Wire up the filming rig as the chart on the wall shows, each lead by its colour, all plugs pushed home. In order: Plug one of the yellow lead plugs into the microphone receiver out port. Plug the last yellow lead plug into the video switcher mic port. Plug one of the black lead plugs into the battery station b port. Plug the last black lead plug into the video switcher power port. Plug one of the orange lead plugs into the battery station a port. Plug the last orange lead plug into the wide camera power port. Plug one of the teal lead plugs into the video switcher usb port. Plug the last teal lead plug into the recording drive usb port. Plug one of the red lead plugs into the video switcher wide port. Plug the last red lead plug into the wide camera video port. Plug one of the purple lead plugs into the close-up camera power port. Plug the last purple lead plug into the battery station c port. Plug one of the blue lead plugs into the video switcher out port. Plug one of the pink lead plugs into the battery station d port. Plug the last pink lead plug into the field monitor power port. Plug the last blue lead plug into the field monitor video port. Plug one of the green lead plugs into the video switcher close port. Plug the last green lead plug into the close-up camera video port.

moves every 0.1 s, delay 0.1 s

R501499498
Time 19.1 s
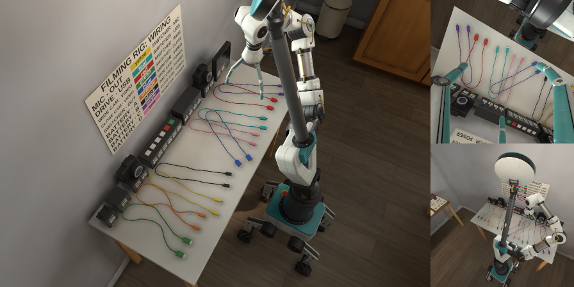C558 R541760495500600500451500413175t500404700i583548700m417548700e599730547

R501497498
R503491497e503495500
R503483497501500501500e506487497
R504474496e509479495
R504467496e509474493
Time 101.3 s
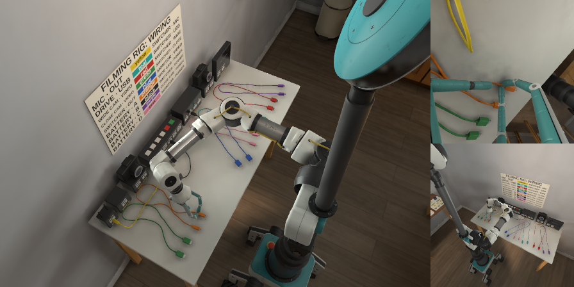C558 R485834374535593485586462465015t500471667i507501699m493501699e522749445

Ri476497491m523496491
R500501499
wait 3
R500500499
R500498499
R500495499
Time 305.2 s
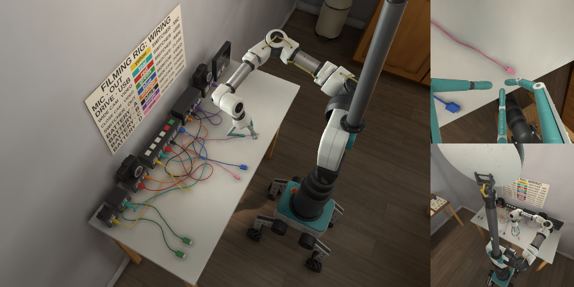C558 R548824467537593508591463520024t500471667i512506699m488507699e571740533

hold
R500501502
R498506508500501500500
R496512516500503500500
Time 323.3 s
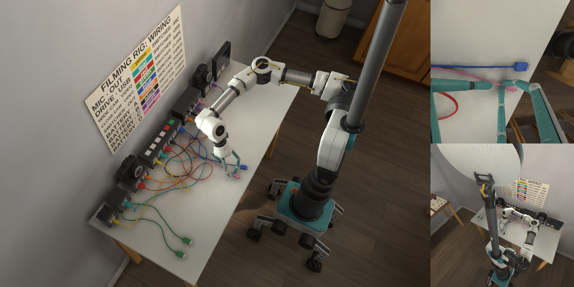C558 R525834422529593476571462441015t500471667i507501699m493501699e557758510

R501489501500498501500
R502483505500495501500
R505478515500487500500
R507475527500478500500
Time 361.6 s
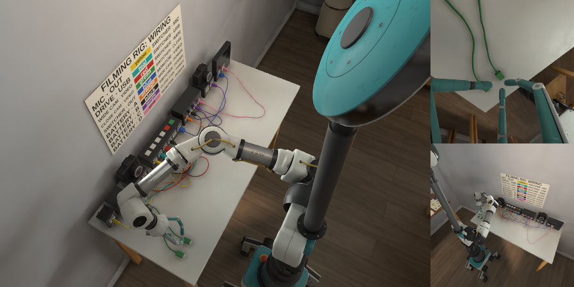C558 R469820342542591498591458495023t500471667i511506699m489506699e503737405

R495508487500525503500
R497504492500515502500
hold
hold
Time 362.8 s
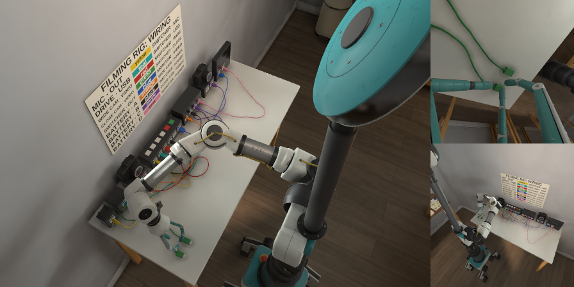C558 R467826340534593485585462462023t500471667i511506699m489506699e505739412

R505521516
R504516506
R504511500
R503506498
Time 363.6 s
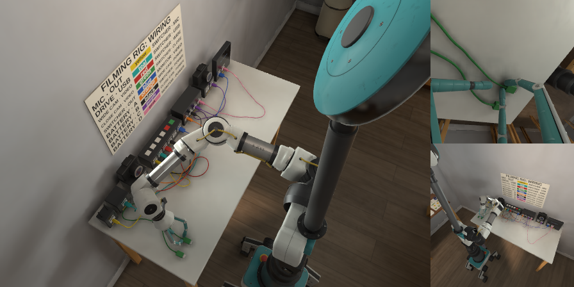C558 R469835347534593484584462462023t500471667i511506699m489506699e507742417

hold
Ri492496499m508495499
hold
hold
Ri491495497m509496497
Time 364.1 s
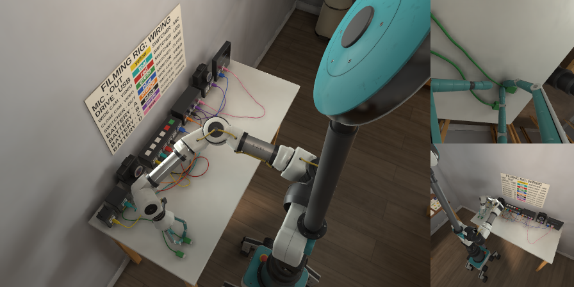C558 R470834347534593484584462462018t500471667i507504700m492504700e507742417

Ri487494495m513494495
Ri484493493m517493493
Ri481493491m520493491
Ri479494491m522494491
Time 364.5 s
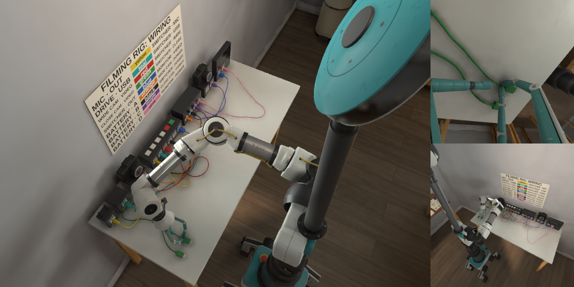C558 R470834347534593484584462462015t500471667i507501699m493501699e507742417

Ri477497491m523497491
R500500499
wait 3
R500499499
R500497499
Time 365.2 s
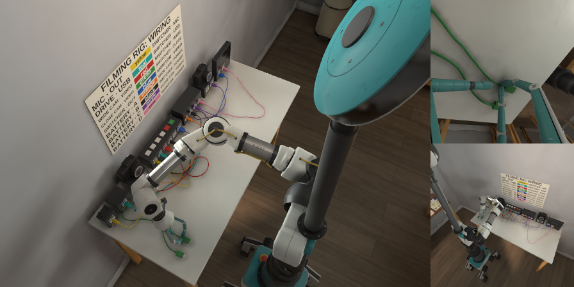C558 R469834347534593484584462461015t500471667i506501698m494501699e507742417

R501495499
R501489500501499501500
R503484502501496501500
R506477510500488500500
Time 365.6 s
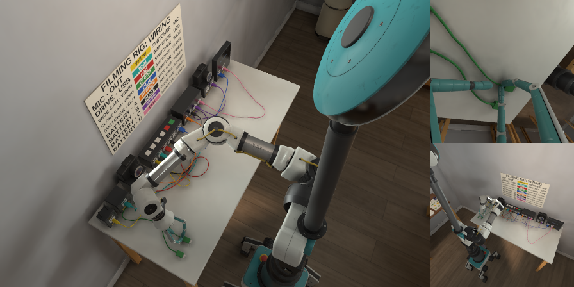C558 R469833347534593485584463462015t500471667i506500698m494501699e507742418

R512473520500479500500
R519472534500468499500
R526474547501460499500
R532479558501459499500
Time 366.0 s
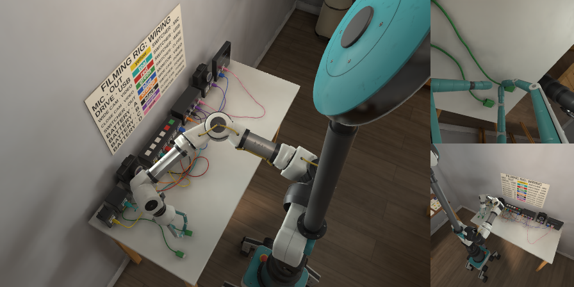C558 R473825355536593493591463483015t500471667i506501698m494501699e510735421

R536483565501462499500
R538488570500469499500e534484545
R539492572500475499500e539485547
R539495573501479499500
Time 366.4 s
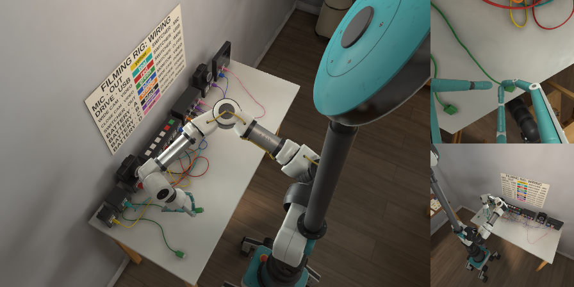C558 R484820377536593508591463521015t500471667i506501698m494500699e520729435

R539497574501481499500
R539497575501482499500
R537497575501483499500
R535497576501483500500
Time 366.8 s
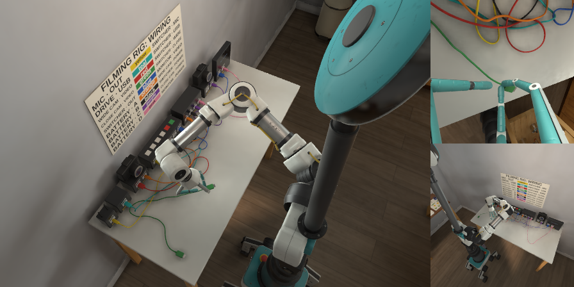C558 R496819402533593516584463539015t500471667i506501698m494500698e537727451

R533497576501482499500e560497538
R529496575500480499500e560497533
R525496570501476499500
R519496560501468500500
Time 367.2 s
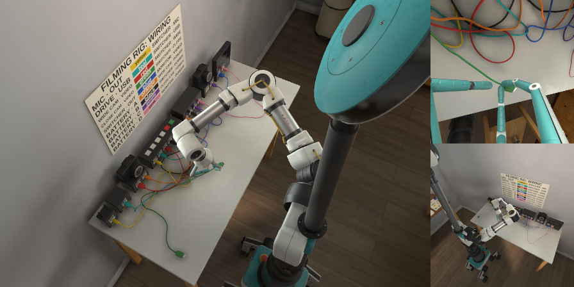C558 R506819427530593522574463556015t500471667i506501698m494500698e556726462

R514496549501460500500
R508496536501450499500
R500496526501443499500e540501512
R488497521501438499500e536500509
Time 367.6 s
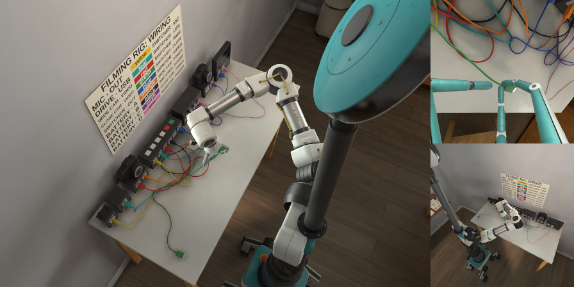C558 R510818444517593533543463582015t500471667i506501698m494500698e570726468

R474498520501436500500e535503509
R460499520501436500500e528508508
R450500520501437500500e522511507
R448500518501438500500e518513506
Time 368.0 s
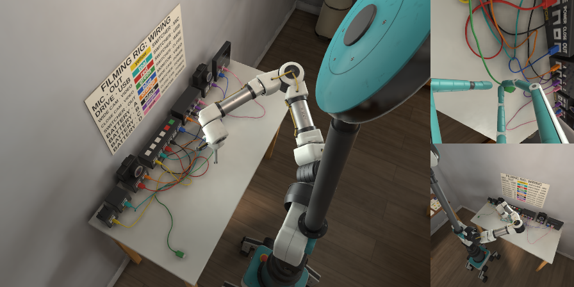C558 R502818450495593537488463592015t500471667i506501698m494500698e578726469

R450501516501441500500
R457503514501448501500
R463506512501457501500
R468509511501469501500
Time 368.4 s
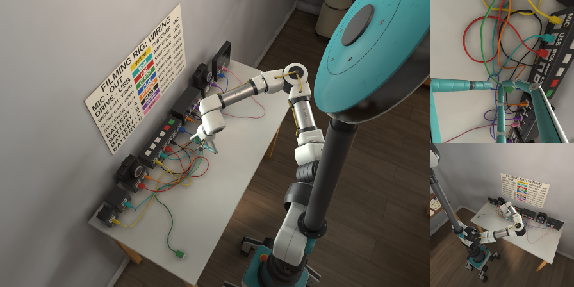C558 R483819456472593525430463561015t500471667i506501699m494500698e582732471

R472511511501480501500
R478510509
R485507506500495501500
R492503502
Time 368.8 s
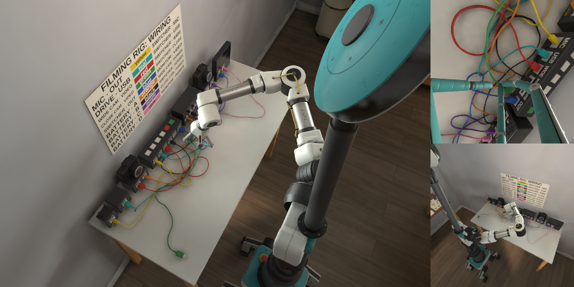C558 R473823459467593519419462544015t500471667i506502699m494500698e580735472

R497501500
hold
hold
R498500501502498501500
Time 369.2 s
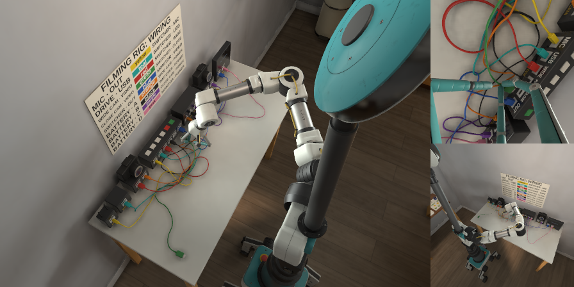C558 R472823460466592518418462543015t500471667i506502699m494500698e579735472

R495502504503496503500
R493503506504494504500
R492503507504493505500e506505502
R492503508504492505500e507504502
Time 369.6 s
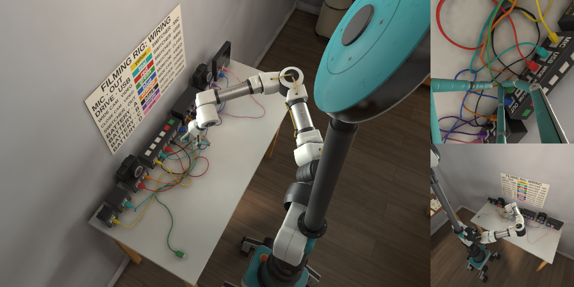C558 R470824462462590519418457537015t500471667i506502699m494500698e580736472

R492503507504492505500
R493503506
R495502504
R496501503
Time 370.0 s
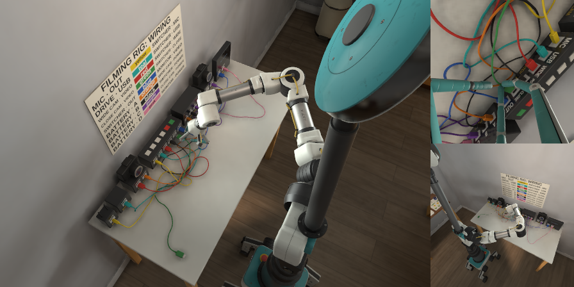C558 R467826464457588519417453530015t500471667i506502699m494500698e581737472

R497500501
R497500501
hold
R497499500
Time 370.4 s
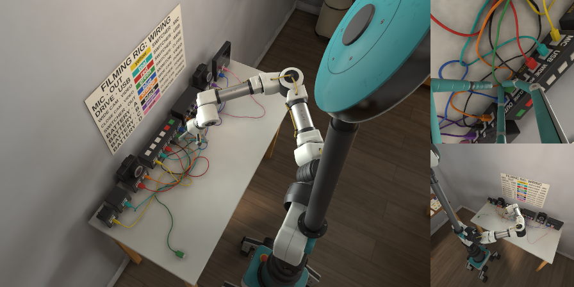C558 R466826465457588519417453530015t500471667i506502699m494500698e580737472

R497498500
R497498500
R497498501
hold
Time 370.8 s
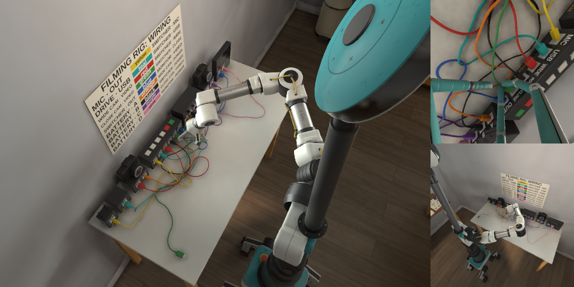C558 R465826465457588519417453530015t500471667i506501698m494499698e579737472

R498498500
hold
hold
R497498500
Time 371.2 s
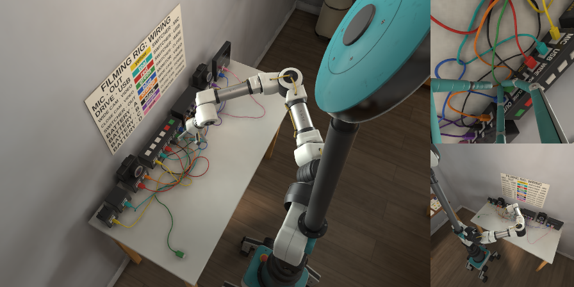C558 R465826465457588519417453530015t500471667i506500698m494498698e579737472

R495498501
R493497502
R492497502500501501500
R492497502i496505500m504508500
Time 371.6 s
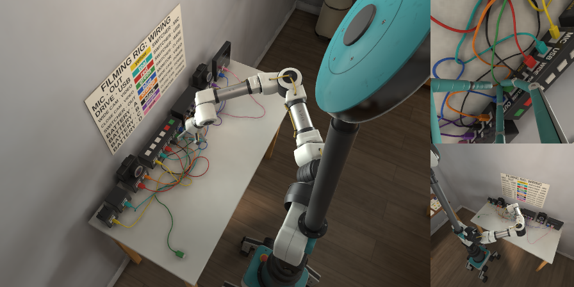C558 R464826466457588519417453531016t500471667i506497698m494495697e578737472

R491497502500502501500i493510500m507515501
R491497503i491513500m506515501
R490497503501502501500i490513499m506515501
R489497504501502501500i489512499
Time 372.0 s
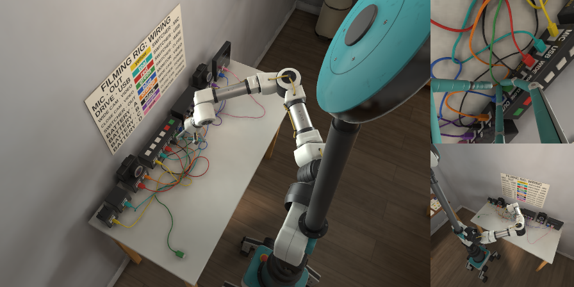C558 R463825466458588520418453532016t500471667i507499698m493497698e577737472

R489497504501502501500i486511498m507515501
R488496504501502501500
R487496505
hold
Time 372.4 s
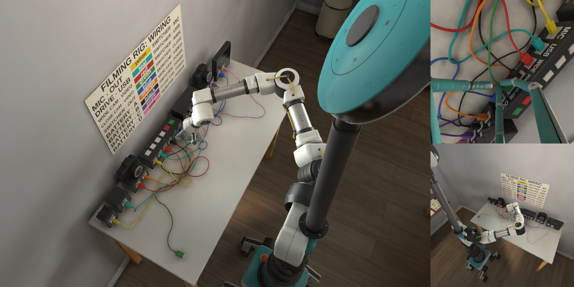C558 R462825466459589521418454534018t500471667i506495697m493493697e575737471

R490497505501501502500
R495499502i496510501m506513501
R501500499i494515501m506515501
R506502497i495516501m505516502
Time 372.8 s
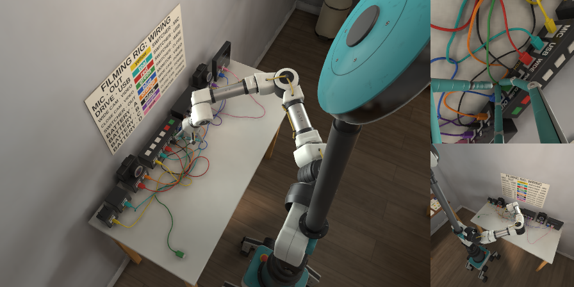C558 R462825467459588522419453534019t500471667i506495697m493493697e575737471

R509502495i495516502m504516503
R507501496i493515501m506515502
R505501496i489513500m508514501
hold
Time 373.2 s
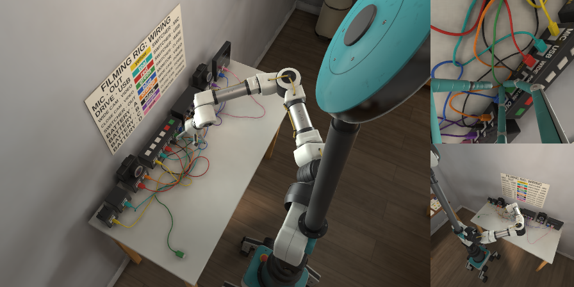C558 R464826465458588522419453534018t500471667i506506700m493504700e577737472

hold
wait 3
Ri504502500m496502500
Ri505503500m494503500
Ri507504500m493504500
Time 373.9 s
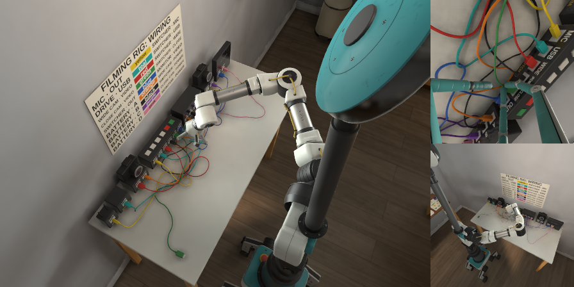C558 R465826465458588522419452534021t500471667i506510701m492508701e578737472

Ri506506501m494506501
Ri505508502m497507502
Ri502509504m500508504
hold
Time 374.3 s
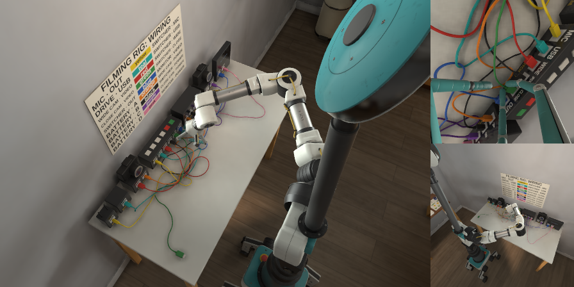C558 R465827465458588522419453534026t500471667i510510700m488508700e578737472

R498498500
Ri496500499m504500498
Ri494500497m506501496
Ri492501497m507502496
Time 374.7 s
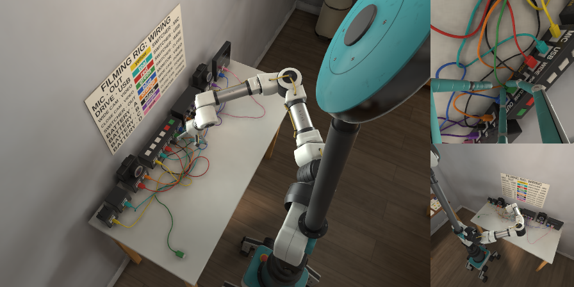C558 R465826465458588522419452534025t500471667i510510702m489508702e578737472

R499498499500500500500i493504497m505504497
Ri495506499m504506499
Ri496508500m503507502
hold
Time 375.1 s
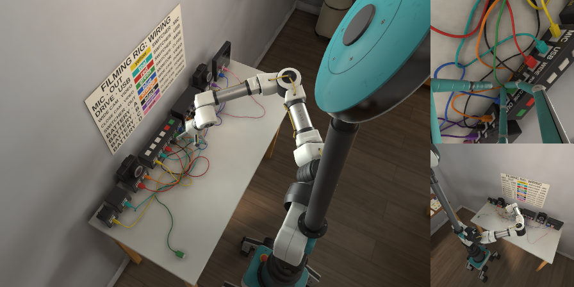C558 R465827465458588522419453534022t500471667i506510700m492508699e578737472

R499498500
R499498500i503500502m498500502
R500498499i504500503m496500502
R501496499i505501503m495501502
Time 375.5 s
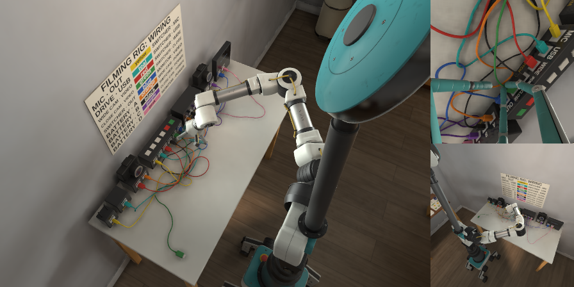C558 R465826465458588522419453534022t500471667i507510701m491508701e578737472

R504492497m496503501
R507485495499500501500i501504500m499504500e511496501
R508479489498503501500i498504498m502503499e509492500
R509475480498508501500i498499498m502499498
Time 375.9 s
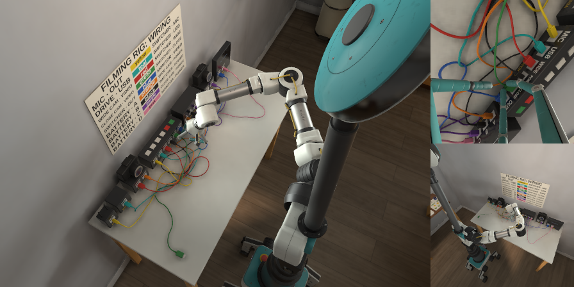C558 R466824464457588522419452535028t500471667i510512702m488511702e579736472

R507477468498516500500i501496498m501496498
R504483470499515500500i502495499m499496499
R501490479i502497499m499498499
R501496491i501498500
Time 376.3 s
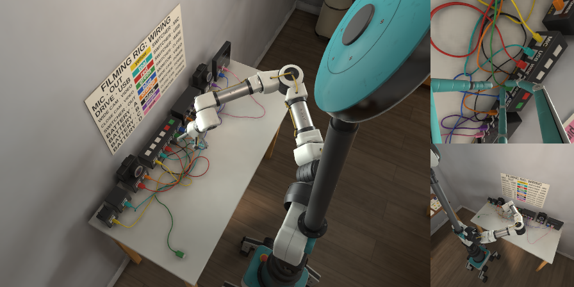C558 R468817457460588525425452546024t500471667i510508700m489507700e578732471

Ri501499500
hold
hold
R500496483500509500500
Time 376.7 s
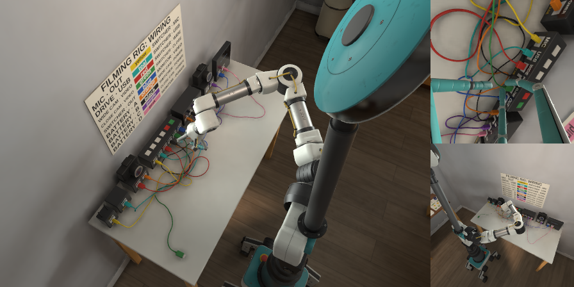C558 R468817456461588526426453548024t500471667i511507700m489507699e576731470

R500495466499519499500
R496494443499531499500
R493496428499541499500e417478462
R490498419499547499500e405480449
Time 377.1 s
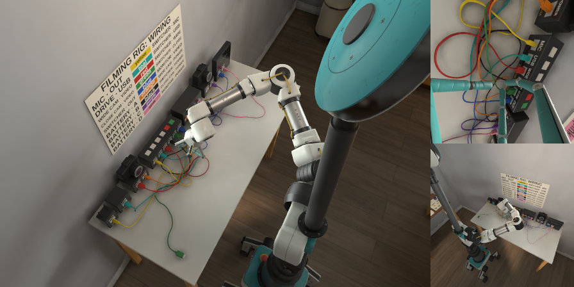C558 R468816443470589534442454567024t500471667i511507700m489507699e561726464

R489500416499551499500
R489500417499552500500
R490501417499552500500
R490501419498552500500
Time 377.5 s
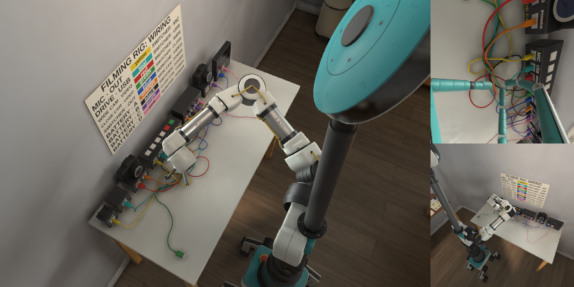C558 R466816417493590544486456589024t500471667i511507700m489507699e531723444

R490501420498552500500
R490501421498552501500
R490501422499552501500e456522440
R490501423499551502500e464523445
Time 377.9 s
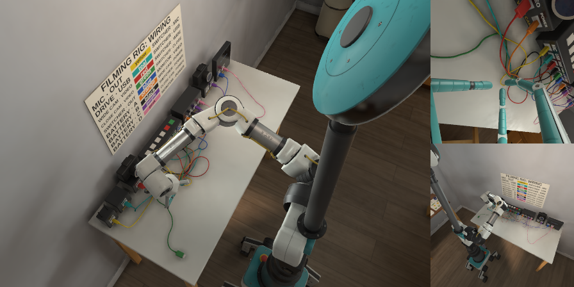C558 R464817392518591539537458583024t500471667i511507700m489507699e513729424

R491501424499551502500e469524448
R492502425499551502500e476523454
R493502426499552502500
R493503427499552502500
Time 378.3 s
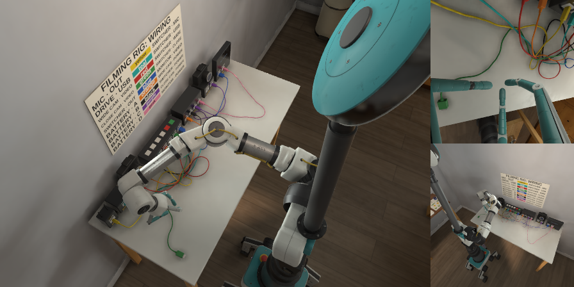C558 R463818370533591525573459555024t500471667i511507700m489507699e506734412

R494504427499551502500
R495507428499551502500
R497509429500550502500
R498510434500547502500
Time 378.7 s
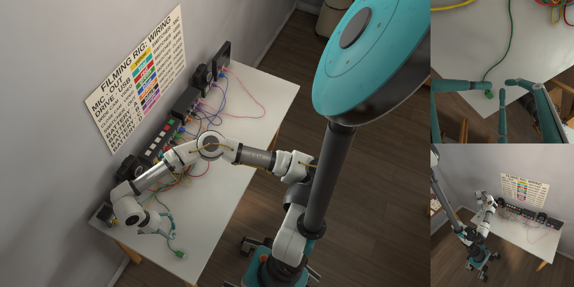C558 R461820345539592504592461508024t500471667i511507700m489507699e501741401

R499509441500542502500
R500507454500533501500
R500505468500523501500
R501502481499514500500
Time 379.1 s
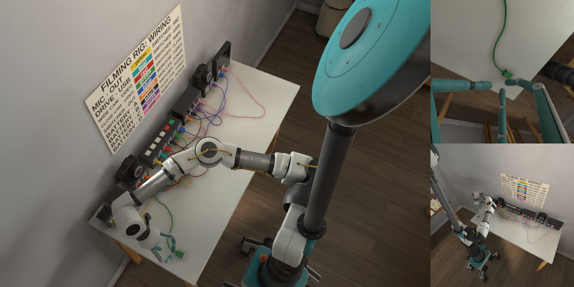C558 R460823326535593487587462467024t500471667i511507700m489507699e500745397

hold
R501500496
hold
hold
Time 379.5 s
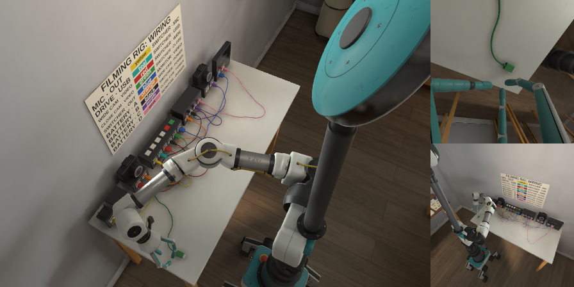C558 R460823323534592483583462460024t500471667i511507700m489507699e500746396

hold
R502504507501499501500
R503509515
R504517525
R505521530500499500500
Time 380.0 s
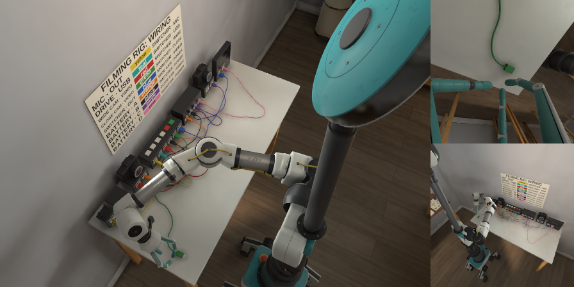C558 R461825325534593484584463460024t500471667i511507700m489507699e500747400

R505523525
R505520516500499500500
R505515506
R504510501
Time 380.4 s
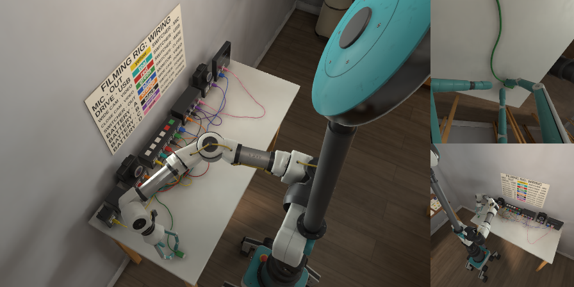C558 R462832333534593484584463461024t500471667i511507700m489507699e502750405

R503506499
R503503498
hold
hold
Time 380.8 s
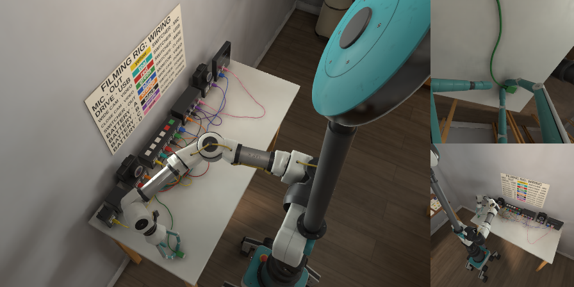C558 R463834333534593485584463461024t500471667i511507700m489507699e502751406

hold
hold
Ri491495498m508495498
hold
hold
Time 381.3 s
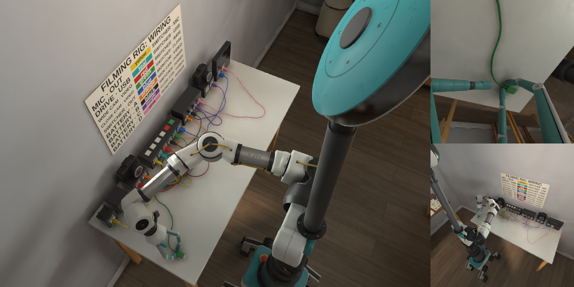C558 R463835333534593485584463461018t500471667i507504699m492504699e502751406

Ri492496497m508496498
Ri489495496m512495497
Ri485495494m516494496
Ri482495493m518495495
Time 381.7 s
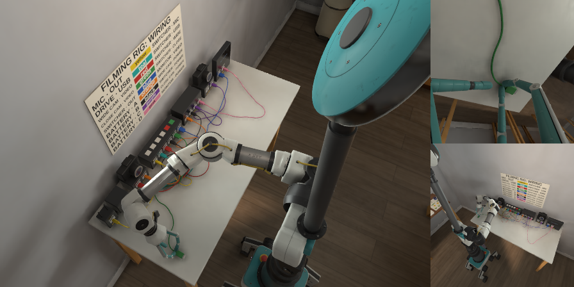C558 R463834333534593485584463461015t500471667i507501699m494501699e502751406

Ri479496491m519496493
Ri476497490m521497491
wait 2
Ri507504500m493504500
Ri511506500m490506500
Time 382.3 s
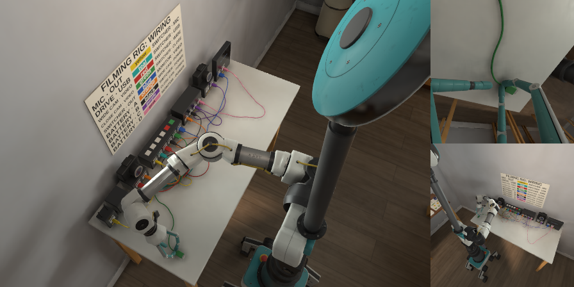C558 R463834333534593485584463461014t500471667i506501699m494501699e502751406

Ri512505500m488507501
Ri504502501m496502501
Ri496499501m504499500
Ri493499501m506497500
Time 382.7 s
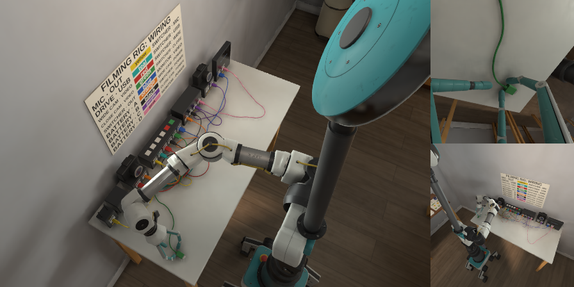C558 R463835333534593485584463461030t500471667i516507699m484507700e502751406

Ri495499500m505498500
hold
Ri499500500m501500500
Ri499500500
